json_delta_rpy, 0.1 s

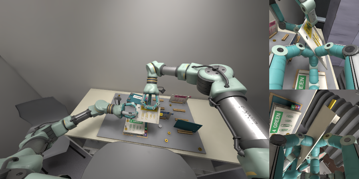R 429 -25 197, -69 0 -73, -73 0 69, 0, tips 0 -9 132, 5 5 132, -6 5 132. L 415 36 172, -1 -100 -1, -76 0 65, 0, tips 0 10 132, 6 -4 131, -5 -4 132. Base. Camera 110 14 629, 74 11 -67, 15 -99 0

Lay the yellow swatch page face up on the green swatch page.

{"right": {"position": {"x": 0.9, "y": 0.3, "z": 0.6}, "grip": 0.03, "thumb": {"thumb_x": 0.0, "thumb_y": -1.8, "thumb_z": 0.1}, "index": {"index_x": 1.3, "index_y": 0.9, "index_z": 0.2}, "middle": {"middle_x": -1.2, "middle_y": 1.1, "middle_z": 0.1}}, "left": {"grip": 0.09, "index": {"index_x": -0.9, "index_y": 0.8, "index_z": -0.8}, "middle": {"middle_x": 0.6, "middle_y": 0.4, "middle_z": -1.0}}}
